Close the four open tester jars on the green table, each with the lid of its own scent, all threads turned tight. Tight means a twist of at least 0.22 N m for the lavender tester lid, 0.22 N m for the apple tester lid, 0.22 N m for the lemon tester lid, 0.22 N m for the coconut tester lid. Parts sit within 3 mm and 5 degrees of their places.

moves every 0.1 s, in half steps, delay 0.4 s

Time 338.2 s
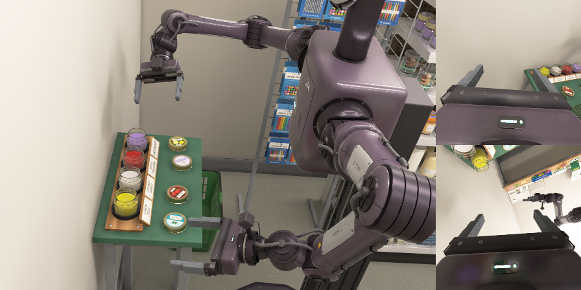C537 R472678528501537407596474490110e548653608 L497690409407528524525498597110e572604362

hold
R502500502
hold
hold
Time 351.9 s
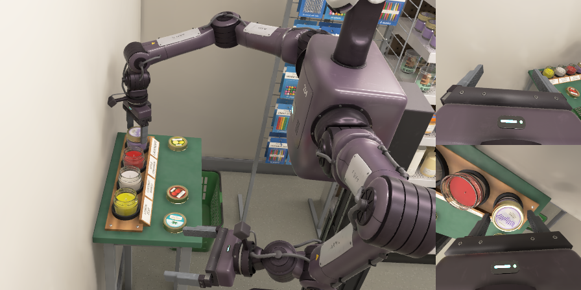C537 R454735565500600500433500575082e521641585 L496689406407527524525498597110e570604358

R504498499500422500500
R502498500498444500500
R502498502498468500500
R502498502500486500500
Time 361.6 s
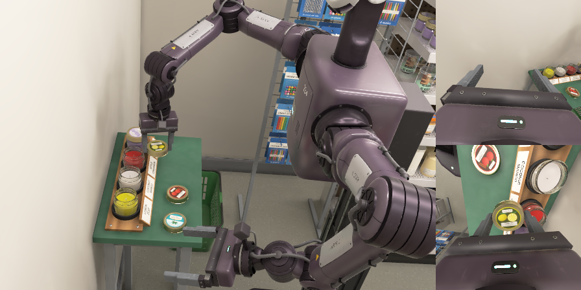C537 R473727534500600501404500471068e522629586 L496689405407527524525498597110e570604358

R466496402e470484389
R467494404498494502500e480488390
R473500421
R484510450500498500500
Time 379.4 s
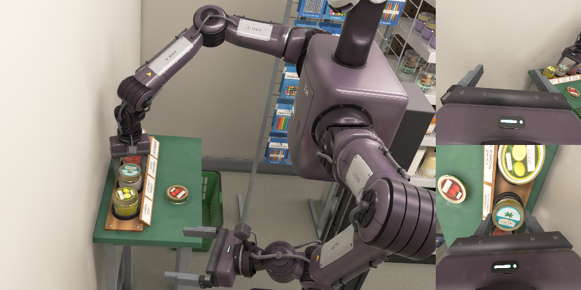C537 R456735515500600500404500473068e507628556 L496689405407527524525498597110e570604357

R502506502498602500500
R502506502500602500500
R502506502500602500500
R502506502498604500500e500522500
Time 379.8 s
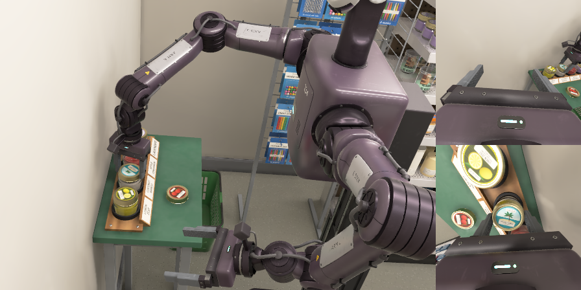C537 R456735515500600500412500547068e508635559 L496689405407527524525498597110e570604358

R502506502500602500500
R500506502500592500500
R502504502500578500500
R502504502500556500500
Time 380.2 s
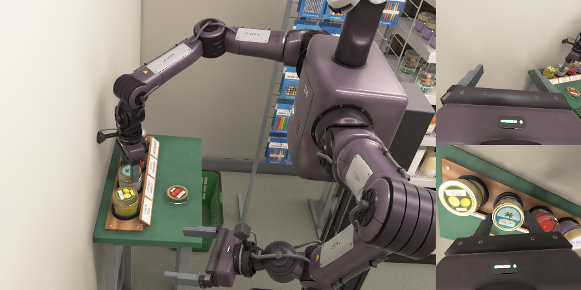C537 R456735515500600500460500592068e509639561 L496689405407527524525498597110e570604358

R502504502500536500500
R502504502500518500500
hold
hold
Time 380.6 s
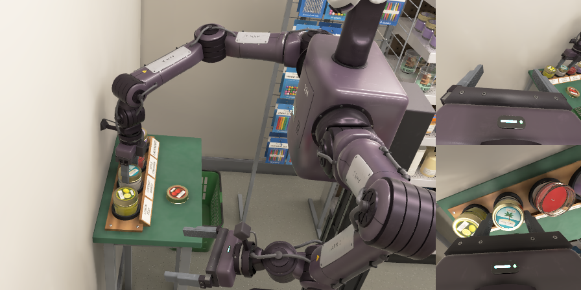C537 R456735515500600500527500596068e509643561 L496689405407527524525498597110e570604357

R502504502500500500515
hold
hold
hold
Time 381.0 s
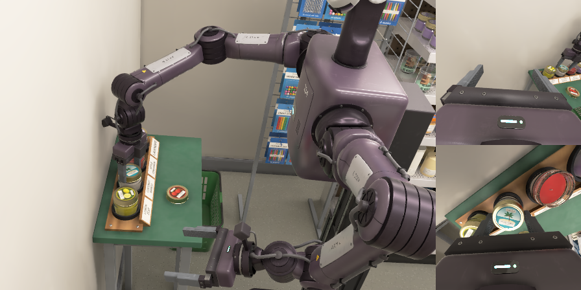C537 R456735515500600500542500591068e510644561 L496689405407527524525498597110e570604357

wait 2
R503498504500498500500
R503498504500488500500
R502498502500472500500
R502496502498444502500
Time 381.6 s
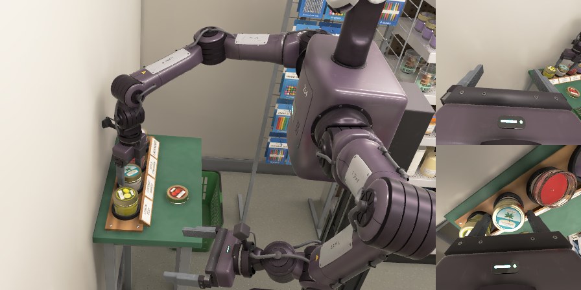C537 R456736515500600500542500591083e510645561 L496689405407528524525498597110e570604357

R502496502498420502500e493480495
R503498504500408500500
R502498502500402500500
R502498502500400500500
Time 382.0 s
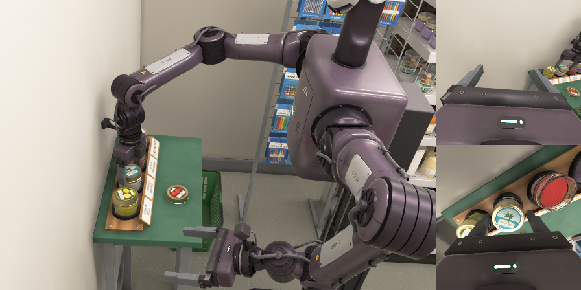C537 R456736515500600500527500596083e509643561 L496689405407527524525498597110e570604357

R502496500500400500500e496474486
R504498501500398500500
R503498504500398500500
R503498504500400500500
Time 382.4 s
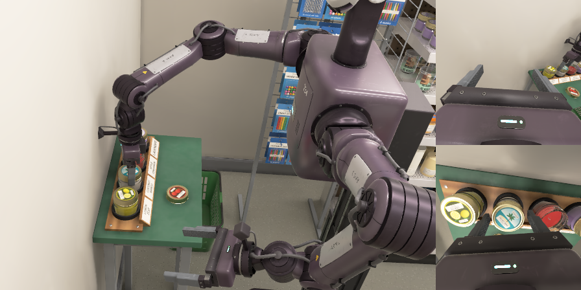C537 R456736515500600500458500591083e509639560 L496689405407527524525498597110e570604357

R502498502498402502500e496474485
R502498502498410502500 Le502502498
R502498502500424500500e496480485
R504500501500446500500
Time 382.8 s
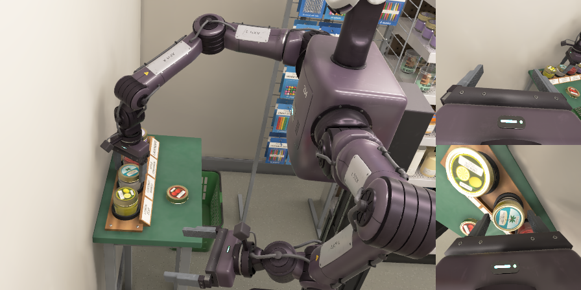C537 R456736515500600500410500544083e508634559 L496689405407528524525498597110e570604358

R498492502500466502500
R503498504500484500500
hold
hold
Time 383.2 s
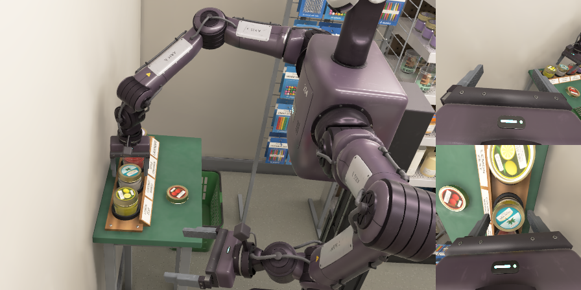C537 R456736515500600500404500473083e507628557 L496689405407527524525498597110e570604358

hold
R502500502500500500460
R502500502500500500460
R504498501500500500460
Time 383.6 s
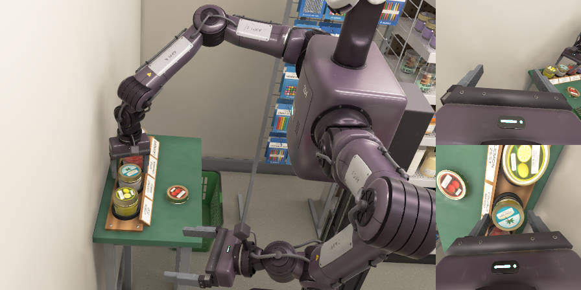C537 R456735515500600500407500463083e507628556 L496689405407527524525498597110e570604358

hold
R502498502500502500460
R500498502500502500490
R500498502500502500490
R500498502500510500490
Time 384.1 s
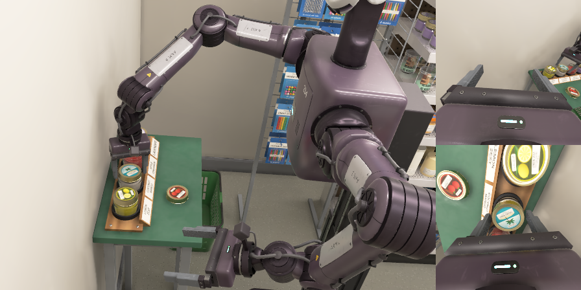C537 R456735515500600500407500462070e507628556 L496689405407527524525498597110e570604358

R500498502500526500500
R502500502500550500500
R502500502500572500500
R502500502500586500500
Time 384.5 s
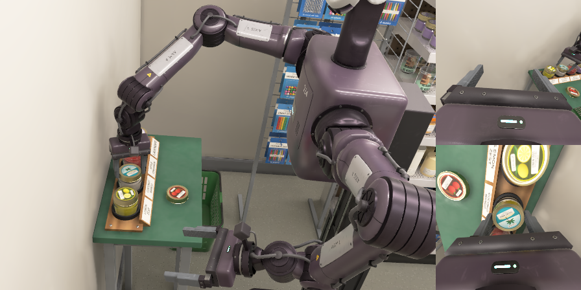C537 R456735515500600500407500464068e507628556 L496689405407527524525498597110e570604358

R502500502500594500500e500522502
R502500502500598500500
R502500502500598500500
R502500502500598500500
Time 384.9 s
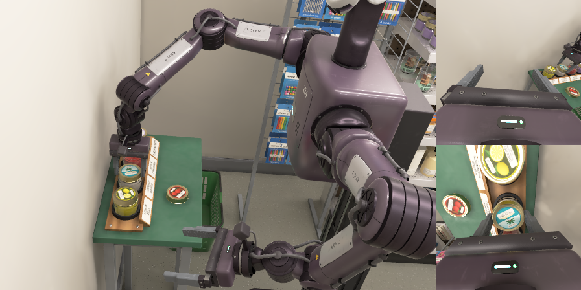C537 R456735515500600500400500507068e507631558 L496689405407527524525498597110e570604358

R502500502500598500500
R502500502500596500500e502518498
R502500502500592500500
R502500502500582500500
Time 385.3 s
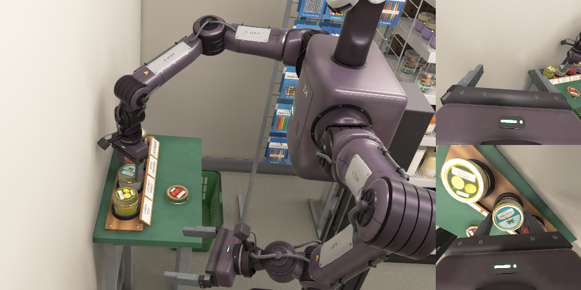C537 R456735515500600500438500579068e508638560 L496689405407527524525498597110e570604357

R502500502500570500500
R502500502500558500500
R502500502500546500500
R502500502500532500500
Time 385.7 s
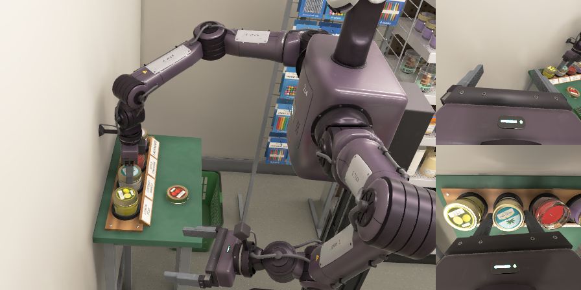C537 R456736515500600500502500600068e509642561 L496689405407527524525498597110e570604357

R502498502500520500500
hold
hold
R502498502500506500515
